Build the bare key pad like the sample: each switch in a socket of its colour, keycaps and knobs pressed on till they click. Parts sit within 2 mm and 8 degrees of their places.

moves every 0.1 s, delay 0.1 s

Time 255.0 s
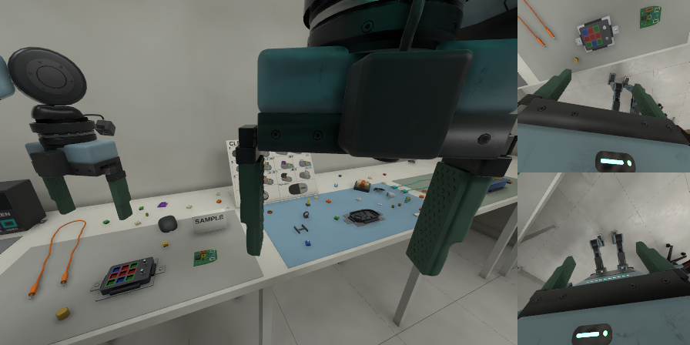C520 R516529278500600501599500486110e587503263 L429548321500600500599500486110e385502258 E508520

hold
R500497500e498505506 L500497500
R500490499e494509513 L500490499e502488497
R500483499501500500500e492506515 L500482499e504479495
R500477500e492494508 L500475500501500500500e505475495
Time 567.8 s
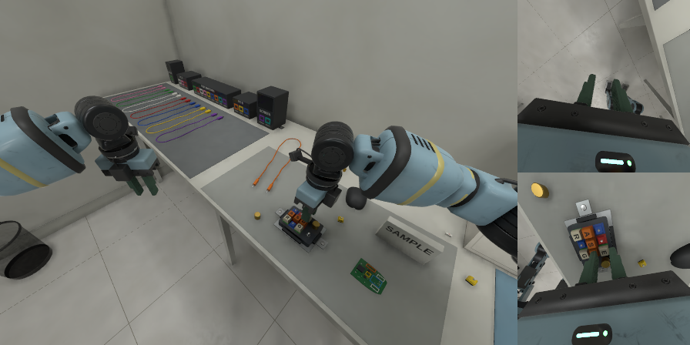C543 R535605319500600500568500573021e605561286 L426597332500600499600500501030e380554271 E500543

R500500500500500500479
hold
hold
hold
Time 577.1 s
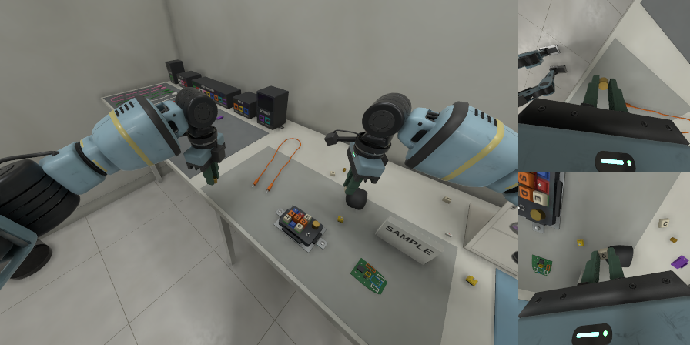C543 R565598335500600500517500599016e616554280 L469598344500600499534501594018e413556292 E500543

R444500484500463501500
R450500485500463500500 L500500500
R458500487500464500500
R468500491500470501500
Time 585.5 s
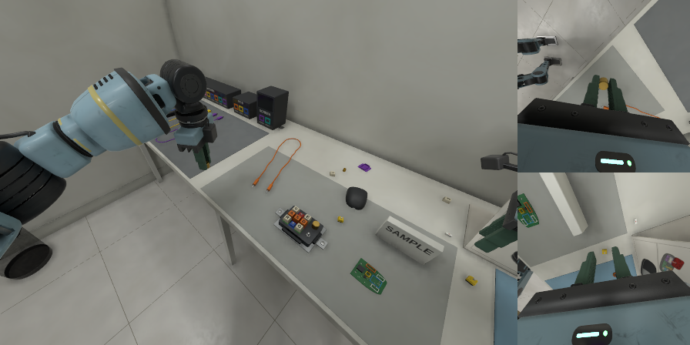C543 R618590292500600500581500559030e649544221 L465585346500600499517500599017e413548292 E500543

R548513478500529500500e499495465
R541511482500529500500e498496472
R532508486500524500500e498496482
R523506490499518499500e498495489
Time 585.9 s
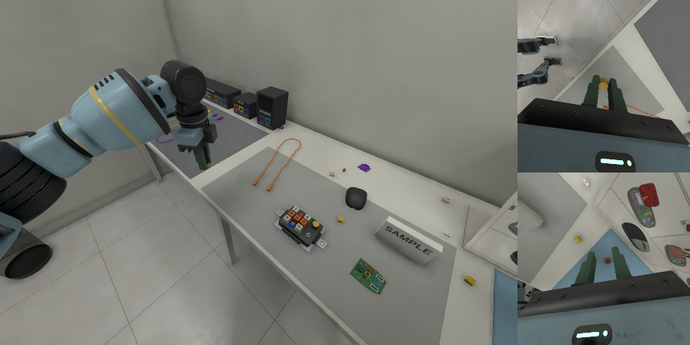C543 R639597283499600501598501518030e649541206 L465585346501600500517500599017e413549292 E500543

R512503495500510499500e499498495
R503501498500503500500e500502498
hold
hold
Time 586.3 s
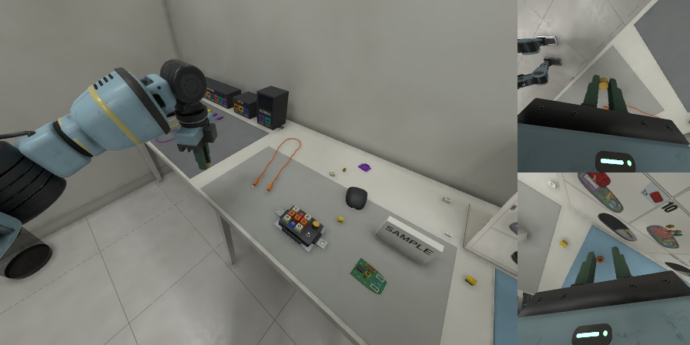C543 R646598280500600501600500500030e648541202 L465585346500600500517500599017e413549292 E500543

hold
hold
hold
B499498496
B496493489
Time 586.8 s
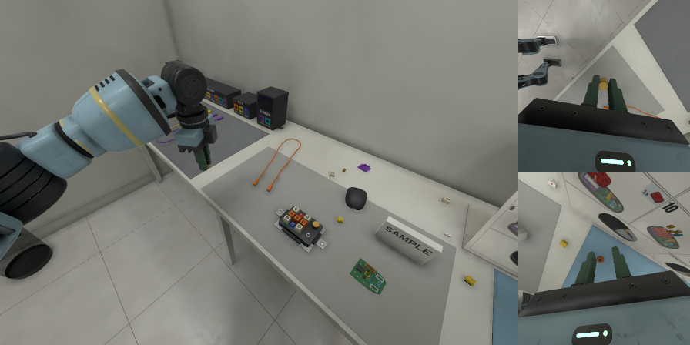C543 R645598280500600500600500501030e649541202 L465586346500600499517501599017e413549292 E500543

B493487481
B490482474
B487478466
B485475460
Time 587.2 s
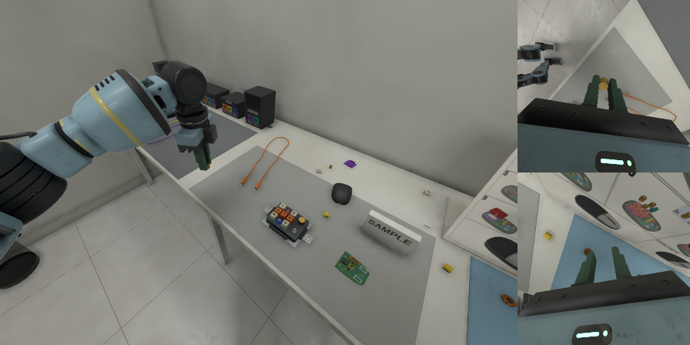C543 R645598280500600500600500501030e649541202 L465586346501600499517501598017e413549292 E500543

B483471455
B482468451
B480467448
B479466446
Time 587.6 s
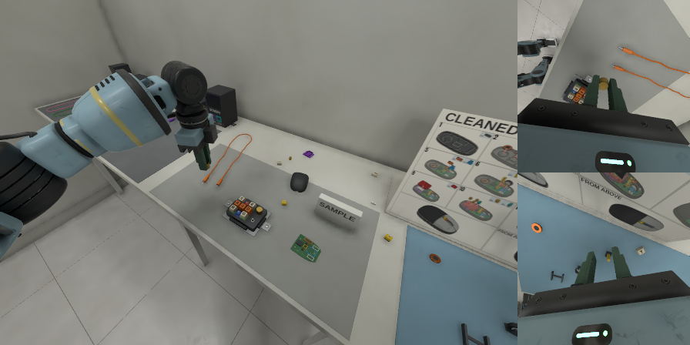C543 R645598280500600500600500501030e649541202 L465586346500600499517501599017e413549292 E500543

B479465445
B479465446
B480466447
B481468450
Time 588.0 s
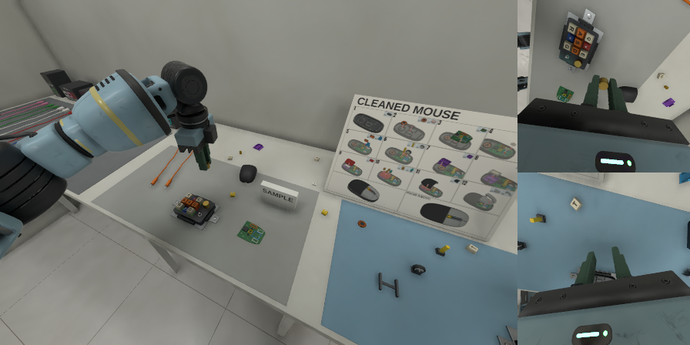C543 R645598280500600500600500501030e651541198 L465586346500600499517501599017e417549293 E500543

B482470453
B484473457
B487477463
B489481470
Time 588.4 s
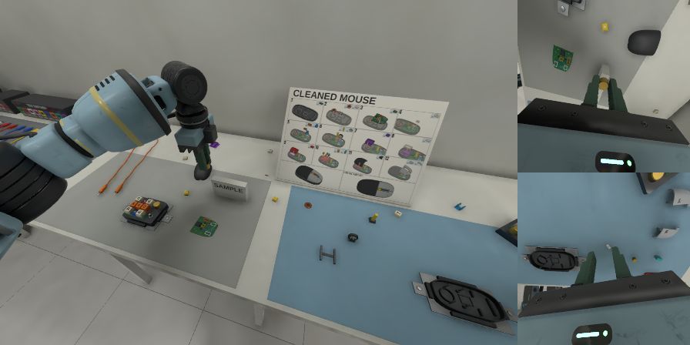C543 R645598280500600500600500501030e648541203 L465586346500600499517501599017e413549293 E500543

B491485477
B494490484
B497495492
hold
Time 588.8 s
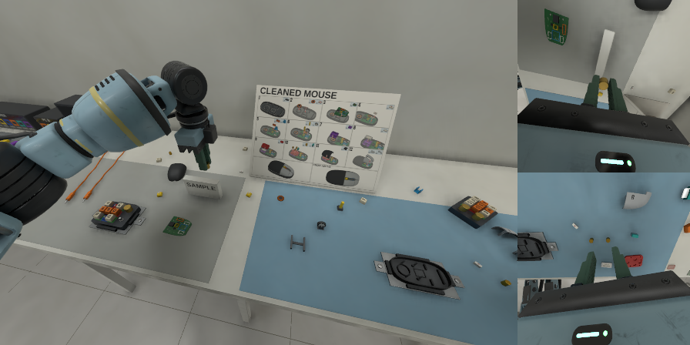C543 R645598280500600501600500501030e648541203 L465586346500600500517500599017e413549293 E500543

hold
hold
hold
R503500500 L499500499
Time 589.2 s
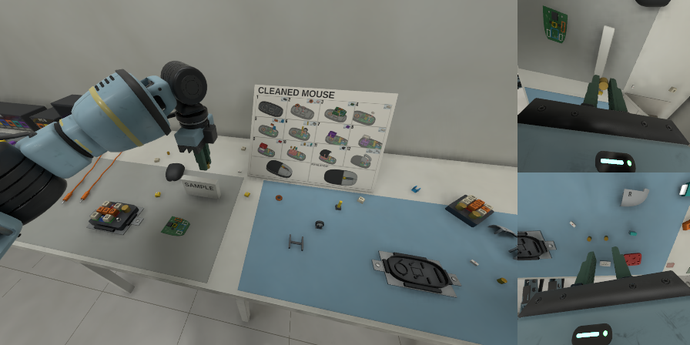C543 R645598280500600500600500501030e649541202 L465586346501600499517501599017e413549292 E500543

R514500501 L489502495
R527500502 L478505490
R541500503 L467507484
R550500504 L460509480
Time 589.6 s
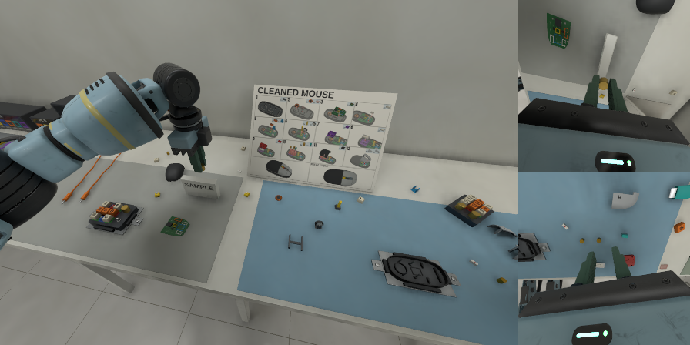C543 R650598280500600500600500501030e649541203 L462586345500600500517500599017e408550290 E500543

R557500504 L455509479
R560501504 L452510477e458505472
R556501504 L451511476e459502469
R548500504 L452511476
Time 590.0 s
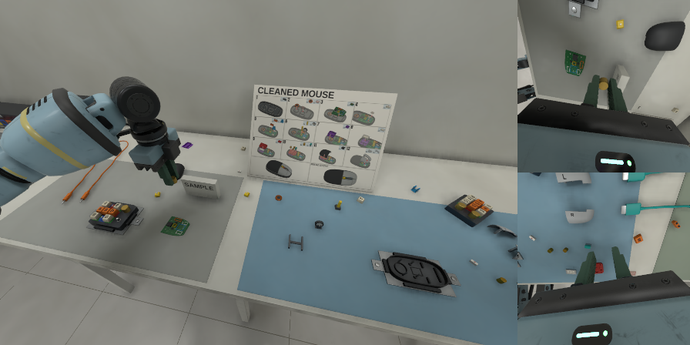C543 R672598282499600500600501501030e649542210 L444590336500600500517500599017e390554280 E500543

R537500503 L451510477
R527500502 L452510477
R515500502 L457509479
L463507483
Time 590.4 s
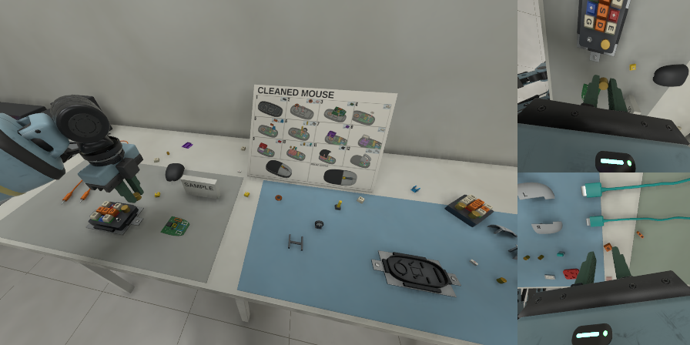C543 R692599283499600500600501501030e649544219 L420595324500600500517500599017e374555264 E500543

L471506487
L480504490
L490502495
hold
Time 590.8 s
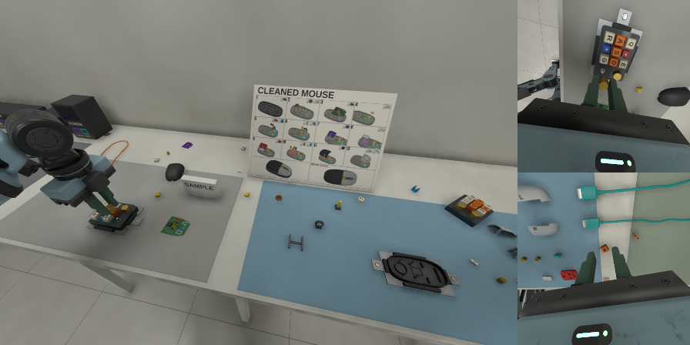C543 R693599284499600500600501501030e649544220 L407598318500600500517500599017e367554253 E500543

hold
hold
L500500500
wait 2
R499512493501491500503 L502512500
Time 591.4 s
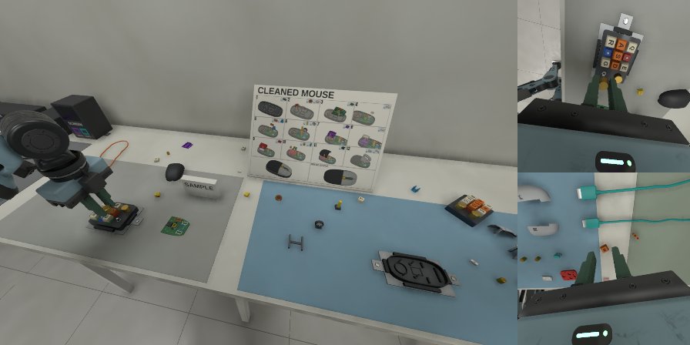C543 R693599284499600500600501501030e649544220 L406598318500600500517500599017e367554252 E500543

R498524486501482500500 L503523500
R498529485500479499500 L502520500
R498528490500481499500 L501509500
R499523495500488500500 L501504500
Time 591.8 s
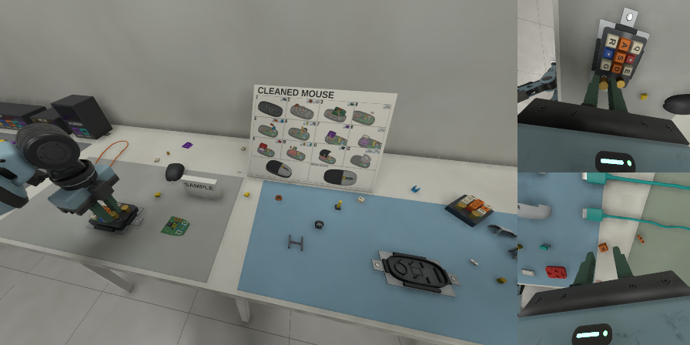C543 R693607279500600500598500522033e649544215 L407605318500600500517500599017e367557252 E500543

R500518498 Le500496501
R500515500
R500513500
R500507500
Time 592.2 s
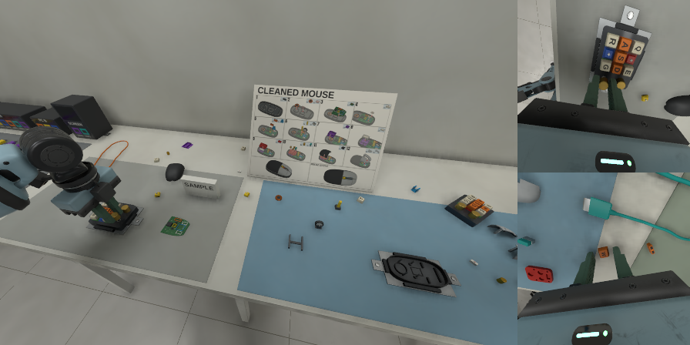C543 R692616278500600500595500533033e649544215 L407606318500600500517500599017e367556252 E500543

hold
hold
hold
hold
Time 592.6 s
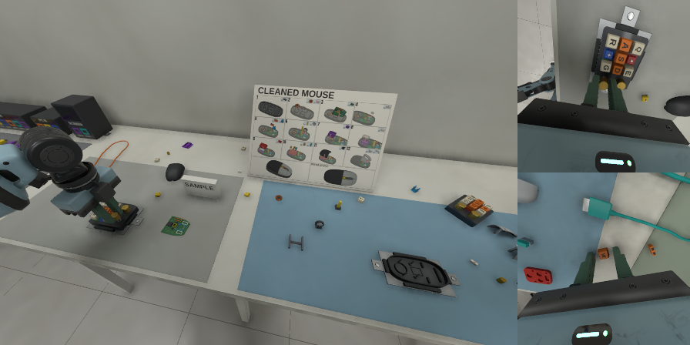C543 R693616278499600500595501532033e650544216 L407606318500600500517500599017e367556252 E500543

hold
hold
L501499501
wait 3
R500503500 L500499501499500500508
R500501500
R500500500 L500500501
hold
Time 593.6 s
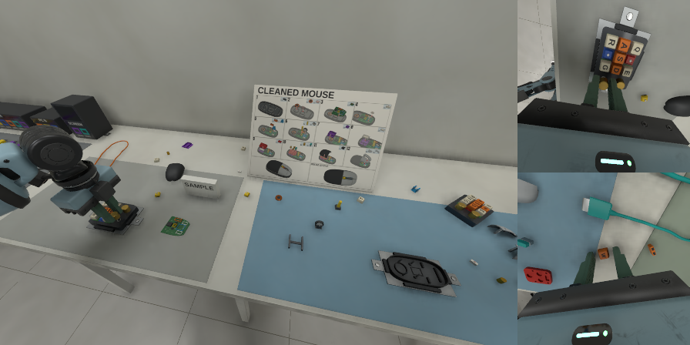C543 R693616278499600500595501532033e650544216 L407606318500600499517501599017e367556253 E500543

hold
hold
R500500500500500500497
hold
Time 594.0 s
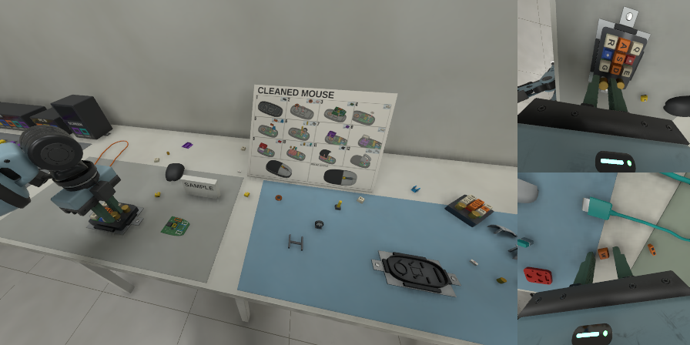C543 R692616278500600500595500532033e649544216 L407606318500600499517501599017e367556253 E500543

R500500500500500500497
hold
R500500500500500500497
hold
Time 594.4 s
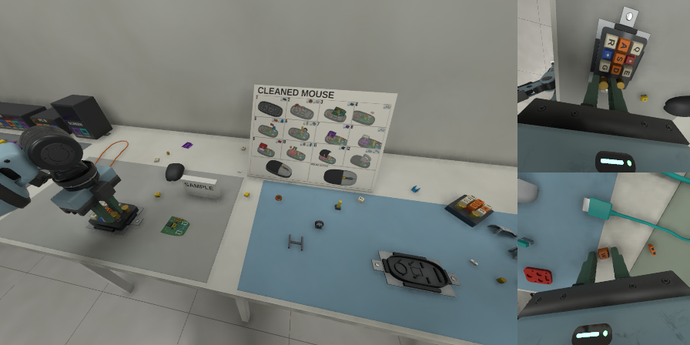C543 R692616278500600500595500532027e649544216 L407606318500600499517501599017e367556253 E500543

R500500500500500500497
hold
R500500500500500500497
hold
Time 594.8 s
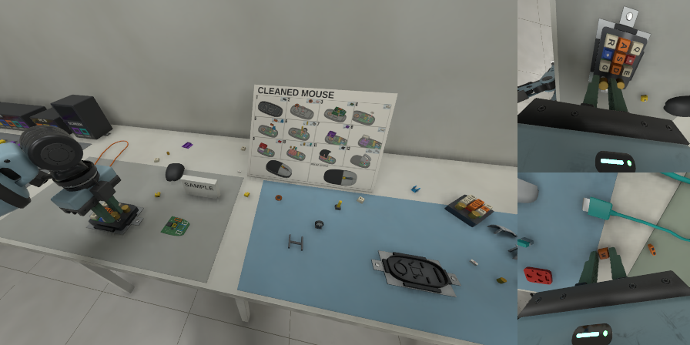C543 R692616278500600500595500532021e649544216 L407606318500600499517501599017e367556253 E500543

R500500500500500500497
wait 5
L499500499
hold
hold
